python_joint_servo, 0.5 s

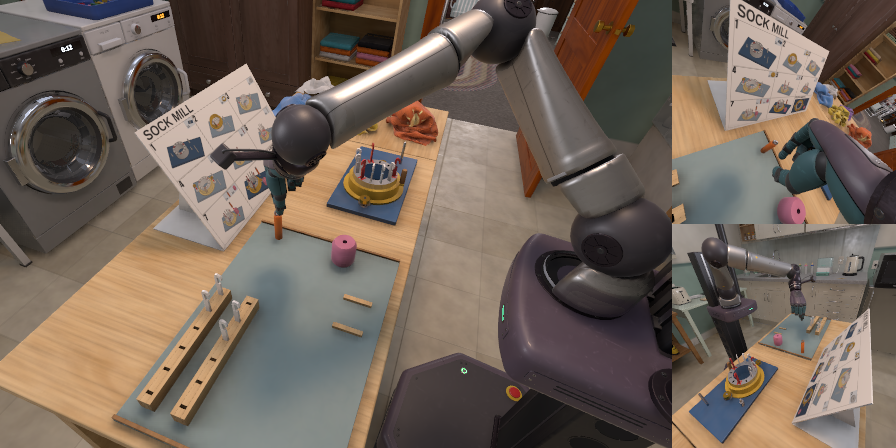R joints 29 56 74 96 -93 85 112, 587 70 182, 1 -1 -100, 68 -73 1, 4, tips 15 33 124, 15 61 126, 7 44 74, -10 41 66, -21 39 60. Torso joints 618. Base. Camera 286 516 624, 28 -69 -67, -90 -43 7
arm.servo_j([0.500, 0.974, 1.288, 1.681, -1.618, 1.483, 1.951])
arm.gripper.move(0.004)
arm.move_thumb(0.015, 0.033, 0.124)
arm.move_index(0.015, 0.061, 0.126)
arm.move_middle(0.007, 0.044, 0.074)
arm.move_ring(-0.010, 0.041, 0.066)
arm.move_little(-0.021, 0.039, 0.060)
torso.move(0.618)
base.move(0.000, 0.000, 0.000)

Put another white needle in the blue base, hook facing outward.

arm.servo_j([-0.107, 1.184, 0.998, 0.987, -1.388, 1.810, 2.321])
arm.move_ring(-0.010, 0.041, 0.065)
torso.move(0.617)
base.move(0.000, 0.000, 0.001)
